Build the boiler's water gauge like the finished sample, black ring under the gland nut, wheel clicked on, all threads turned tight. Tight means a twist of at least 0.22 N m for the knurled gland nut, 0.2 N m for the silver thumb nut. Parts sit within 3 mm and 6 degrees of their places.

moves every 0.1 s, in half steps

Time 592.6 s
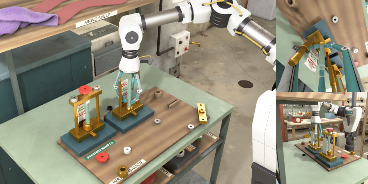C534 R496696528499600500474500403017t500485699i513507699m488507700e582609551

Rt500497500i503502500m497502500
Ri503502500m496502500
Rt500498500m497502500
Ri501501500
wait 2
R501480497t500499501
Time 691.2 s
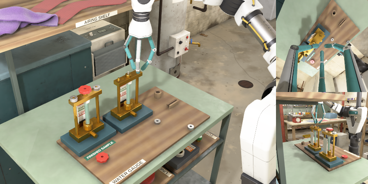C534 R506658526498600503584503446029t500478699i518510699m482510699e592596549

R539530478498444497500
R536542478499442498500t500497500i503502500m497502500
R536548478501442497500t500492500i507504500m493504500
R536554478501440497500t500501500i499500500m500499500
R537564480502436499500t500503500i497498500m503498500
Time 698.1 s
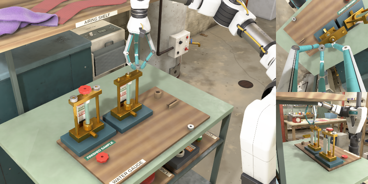C534 R504661537500600499406500535021t500483699i515508699m486508699e589610555

R501514497
R501514497i484490494
R501512497
hold
hold
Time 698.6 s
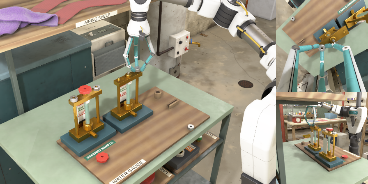C534 R504664537500600499407500536020t500483698i515509699m486508699e589612555

hold
R501498494500546500500
R502498496500592500500
R502498496500630500500
R502498496500646500500e506484498
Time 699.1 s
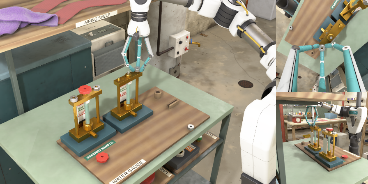C534 R504664537499600499425500567021t500483698i515508699m486509699e590611555

R502498496500652500500
R502498496500654500500
R502498496500654500500
R501498494500654500500
R501498494500654500500
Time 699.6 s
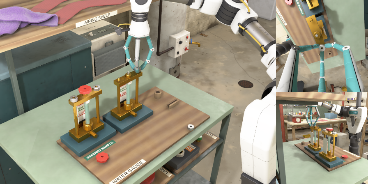C534 R504664537499600500519500598021t500483698i515508699m487509698e591608555

R501498494500654500500i483490493m513490495e504484495
R501498494500652500500
R501498494500652500500
R501498494500654500500
R499498496500654500500e502480492
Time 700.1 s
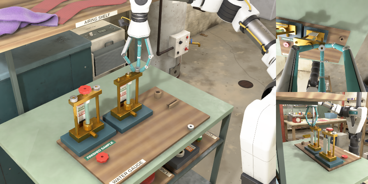C534 R504664537500600501594500533020t500482698i515509699m487508698e591605553

R501498497500654500500
R501498497500654500500m512491495
R501498497500654500500
R501498497500654500500
R501500497500654500500e502478489
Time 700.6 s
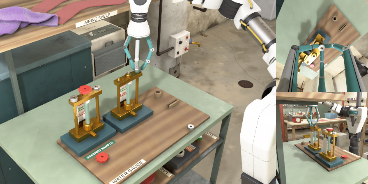C534 R504664537500600500576500435020t500482699i514508698m486507698e592600552

R501498497500654500500i486490494
R501498497500652500500
R501498497500652500500
R501498497500654500500
R501498497500654500500
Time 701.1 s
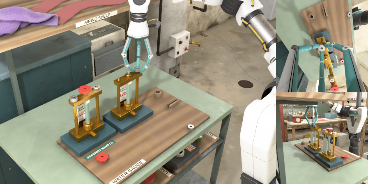C534 R504664537500600500483500402021t500482698i514508698m485507699e592596549

R502498496500654500500
R502500496500646500500t500509497i489492496m511494496e503476486
R502498496500608500500t500503499i496497499m504498499
R502498496t500499500i501500500m500499500
Rt500498500i501500500m499500500
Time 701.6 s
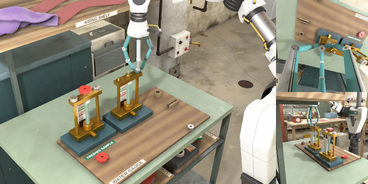C534 R504664537500600500414500449023t500482698i515509699m484509699e593591547

Rt500498500i501501499m499500499
Rt500498500i502501499m499500499
R501498497500492500500t500499500
R501498497500454500500i501500500m500499500
R501498497500410500500
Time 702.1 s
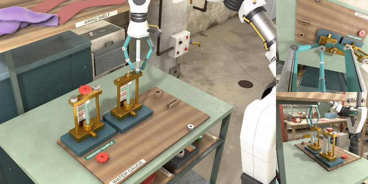C534 R504664537500600500415500447028t500480698i517510698m482510698e593591547

R501500497500374500500
R501500497500356500500
R499498496500350500500
R499498496500348500500e497528514
R501498497501346502500i501501500m499501500
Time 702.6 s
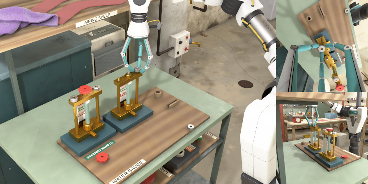C534 R504664537500600500491500400027t500480698i517510698m482509699e592597550

R501500497501346502500t500499501i501501501
R501498497500346500500i502501501m499502501
R499498496500348500500t500498501
R499498496500348500500e497522509
R499498496500348500500m499501500
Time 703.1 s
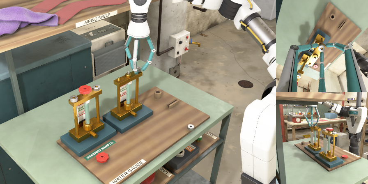C534 R504665537500600500582500442031t500478700i519511699m481511700e592602552

R501498497501346502500
R501498497501346502500i501501501
R501498497500346500500
R501498497500348500500
R501498497502348499500e496518505
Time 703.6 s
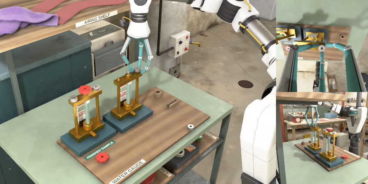C534 R504665537500600500591500542033t500477700i520512700m480512699e591606554

R501498497500348500500
R501498497500346500500
R501498497500346500500
R499498496500346500500
R499498496501348502500e496516505
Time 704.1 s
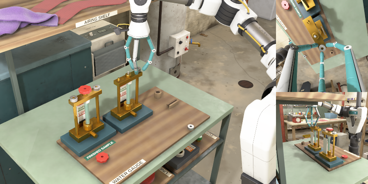C534 R504665537500600500510500599033t500477700i520512700m480512699e590609555

R499498496501348502500
R501498497500348500500t500503500i497498500m502499500
R501498497500346500500t500505500i495497500m504497500
R501498497502354499500t500505500i495497500
R499498496500392500500t500505500i496497500m504498500
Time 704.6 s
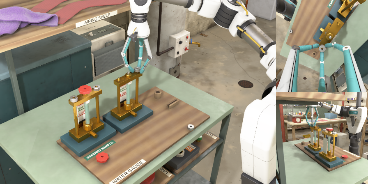C534 R504665537500600500420500560025t500482700i516510700m483509699e589612555

Rt500502500i497498499
R501498497500474500500t500506497i491494496m508496497
Rt500509497i487492495m513493495e503498501
Rt500509497
hold
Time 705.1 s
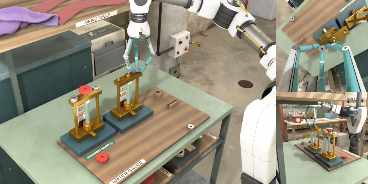C534 R504665537500600500407500536021t500484699i514509699m484508699e589612555

Rt500508497m512495496
hold
R501496497502526499500
R501496497500570500500
R501496497500612500500
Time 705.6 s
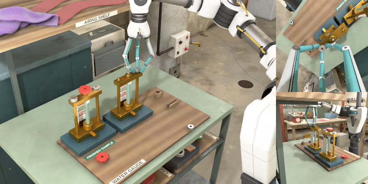C534 R504665537500600500415500553021t500484699i515508699m485509699e589612555

R501496497500638500500
R501496497500648500500e505484497
R499496496500652500500t500508498i486495495m510493496
R501496497500652500500t500509498i484495495m511492496
R501496497500652500500t500509497
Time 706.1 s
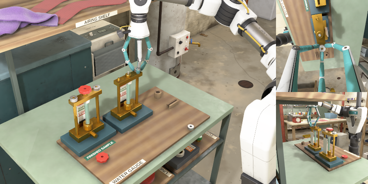C534 R504665537500600500499500600021t500484699i515509700m485508699e590609555

R501496497500652500500t500510497i484493494m513492495
R502496496500654500500t500512496i482492493m515492494
R502496496500654500500m516491494e504482495
R502496496500654500500t500511497i484493494m514492495
R502496496500654500500t500512496i482492493m515491494
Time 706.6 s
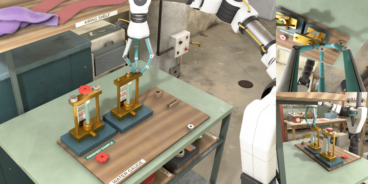C534 R504665537500600500586500552020t500484699i515508699m485508699e591606554

R502496496500654500500
R502496496500654500500
R502496496500652500500m516492494e502480492
R502496496500652500500
R502496496500652500500
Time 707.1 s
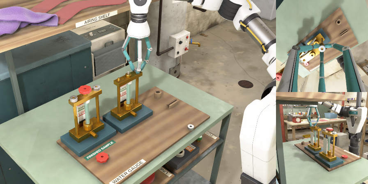C534 R504665537500600500588500452020t500484699i514508699m485508699e592602553

R502496496500654500500
R501496494500654500500
R501496494500654500500e502478489
R501496494500652500500t500511497i485493495m515492495
R501496494500652500500t500512496i483492494m516491494
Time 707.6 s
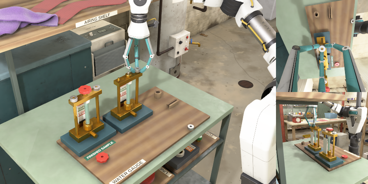C534 R504665537500600500503500400020t500484699i514509699m485508699e593598551

R501494494500652500500t500508498i488495496m511494496
R501496494500654500500e501474484
R501496494500654500500m512495496
R501496497500628500500t500504499i494497498m506497498
R501496497498584501500t500500499i500499500m501500500
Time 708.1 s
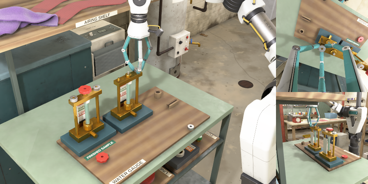C534 R504665537500600500419500442022t500483699i514509699m484508699e593593548

Rt500499500i501500500m499500500
R501496497500516500500t500499500i501501500m499500500
Rt500498500i501502500m498500500
Rt500497500i502502500m498501500
R499498496
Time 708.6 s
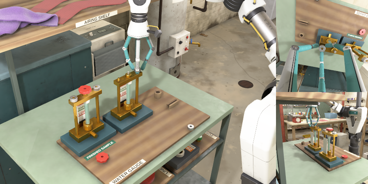C534 R504665537500600500412500452029t500479699i518511700m481510700e593592547

Rt500498500i503501500
Rt500498500m499501500
hold
R501498497500474500500m500501500
R501498497500430500500
R501498497500388500500
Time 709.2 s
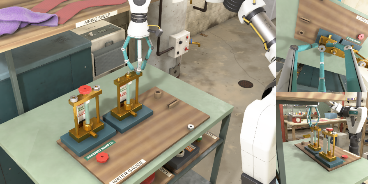C534 R504665537500600500423500436033t500477699i520511700m480511700e593592547

R501498497500362500500
R501498497500352500500e497524514
R501498497500350500500
R501498497500348500500
R499498496500348500500
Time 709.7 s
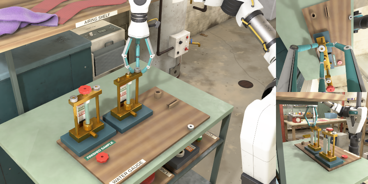C534 R504665537500600500513500401033t500477699i520511700m480511700e593597550

R499498496501346502500
R499498496501346502500
R499498496501346502500
R501498497502348499500
R501498497502348499500e493516505
